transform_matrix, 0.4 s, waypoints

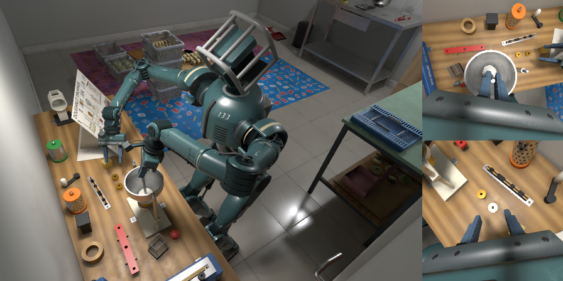R 482 -226 874, 25 44 -86, 86 -50 0, 50. L 446 42 1046, 33 -14 -93, -38 -92 1, 9. Base. Camera 630 653 1790, -45 -58 -68, -83 55 8
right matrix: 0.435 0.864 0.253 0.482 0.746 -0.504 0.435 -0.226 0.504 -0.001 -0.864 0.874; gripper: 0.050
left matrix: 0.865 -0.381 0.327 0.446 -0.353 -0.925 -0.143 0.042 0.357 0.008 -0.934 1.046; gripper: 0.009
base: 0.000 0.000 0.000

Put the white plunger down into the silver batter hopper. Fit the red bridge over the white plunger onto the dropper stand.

right matrix: 0.443 0.859 0.256 0.482 0.743 -0.512 0.431 -0.226 0.502 -0.001 -0.865 0.874
left matrix: 0.865 -0.381 0.328 0.445 -0.353 -0.925 -0.142 0.043 0.357 0.007 -0.934 1.036; gripper: 0.000
base: -0.001 0.000 0.000
